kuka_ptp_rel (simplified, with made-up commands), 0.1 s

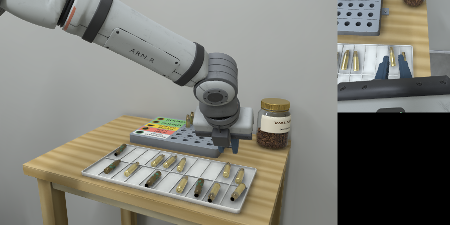R joints 9 11 107 43 44 -82, 615 16 80, 47 40 -78, 70 -71 5, 19. Torso joints 404. Camera 208 -501 355, 43 86 -29, 89 -45 0

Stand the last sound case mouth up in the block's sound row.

PTP_REL {A1 1.01, A2 -0.91, A3 1.67, A4 -1.76, A5 -1.81, A6 1.41}
